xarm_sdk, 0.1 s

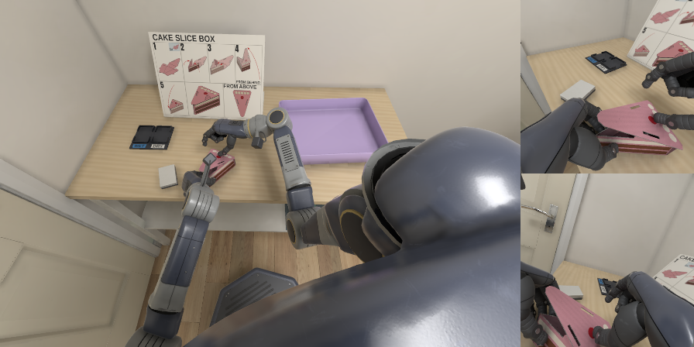R 548 -125 91, 15 58 -80, 70 51 50, 26, tips 15 18 124, 15 75 125, 6 43 74, -9 41 66, -21 39 59. L 485 -70 32, 31 -54 -79, -80 -59 9, 18, tips 16 -33 124, 21 -67 126, 4 -65 125, -13 -61 122, -28 -62 109. Base. Camera 93 -36 633, 46 -27 -85, -51 -86 0
right.set_servo_cartesian([548.3, -124.7, 91.3, 148.2, -19.0, 137.7])
right.set_gripper_position(230)
right.move_thumb(14.8, 18.3, 124.2)
right.move_index(14.8, 75.2, 125.4)
right.move_middle(6.4, 43.2, 74.0)
right.move_ring(-9.5, 40.6, 66.3)
right.move_little(-21.2, 38.9, 59.4)
left.set_servo_cartesian([484.9, -69.9, 32.4, 173.5, -37.8, -49.7])
left.set_gripper_position(158)
left.move_thumb(15.9, -33.1, 124.1)
left.move_index(21.0, -67.1, 125.6)
left.move_middle(4.3, -64.8, 125.4)
left.move_ring(-12.7, -61.5, 121.8)
left.move_little(-27.6, -62.4, 109.4)
base.move(0.0, 0.0, 0.0)

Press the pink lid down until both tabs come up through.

right.set_servo_cartesian([548.3, -124.8, 91.1, 148.1, -19.0, 137.7])
right.set_gripper_position(234)
right.move_thumb(15.8, 18.3, 125.2)
right.move_index(14.7, 75.2, 125.3)
right.move_middle(6.3, 43.2, 73.5)
right.move_ring(-9.5, 40.6, 65.9)
right.move_little(-21.0, 38.9, 59.2)
left.set_servo_cartesian([485.0, -70.0, 32.5, 173.5, -37.8, -49.7])
left.set_gripper_position(192)
left.move_thumb(15.9, -31.1, 124.1)
left.move_index(21.0, -70.1, 125.6)
left.move_middle(4.3, -67.8, 125.4)
left.move_ring(-12.7, -65.5, 121.8)
left.move_little(-27.6, -66.4, 109.4)
base.move(0.0, 0.1, 0.0)
